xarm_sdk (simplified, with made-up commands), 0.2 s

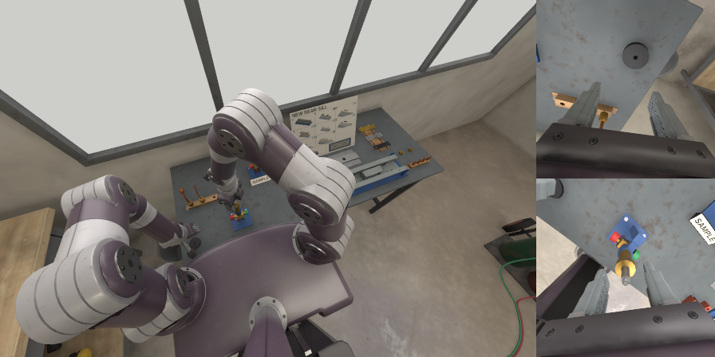R 320 0 1047, 0 0 -100, 79 -62 0, 51. L 308 230 912, 27 4 -96, -15 99 0, 70. Base. Camera 4 -23 1727, 47 -18 -86, -36 -93 0
right.set_servo_cartesian([320.2, -0.5, 1047.0, -180.0, 0.0, 52.0])
right.set_gripper_position(464)
left.set_servo_cartesian([308.5, 230.3, 912.2, -179.9, 15.9, -171.2])
left.set_gripper_position(630)
base.move(0.0, 0.0, 0.0)

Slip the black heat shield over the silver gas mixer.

right.set_servo_cartesian([319.7, -8.8, 1081.3, -180.3, -0.5, 57.0])
left.set_servo_cartesian([289.5, 237.4, 872.4, -179.9, 14.7, -168.7])
left.set_gripper_position(685)
